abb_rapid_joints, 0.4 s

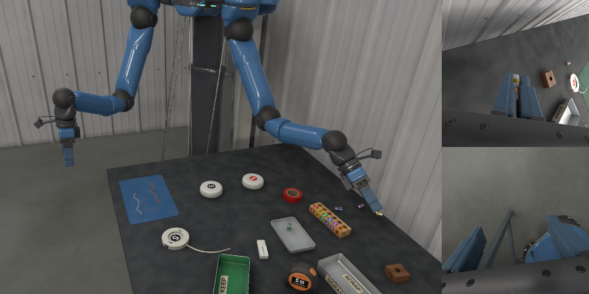R joints 2 23 93 1 -109 -140, 587 -235 18, 13 1 -99, -66 -75 -9, 94. L joints 55 34 72 -8 -55 -128, 476 820 82, 35 70 -62, 86 3 52, 11. Torso joints 637. Camera 1443 695 712, -82 -32 -48, -39 92 5
T_ROB_R: MoveAbsJ [2.5,23.3,92.9,0.7,-108.8,-140.5], vmax, fine, tool0;
T_ROB_R: g_MoveTo 94.0;
T_ROB_L: MoveAbsJ [54.7,34.0,71.6,-8.2,-54.7,-128.5], vmax, fine, tool0;
T_ROB_L: g_MoveTo 10.8;
Set_torso [637.0];

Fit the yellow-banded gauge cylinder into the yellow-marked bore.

T_ROB_L: MoveAbsJ [55.9,33.4,77.7,-1.4,-62.5,-116.5], vmax, fine, tool0;
T_ROB_L: g_MoveTo 0.0;
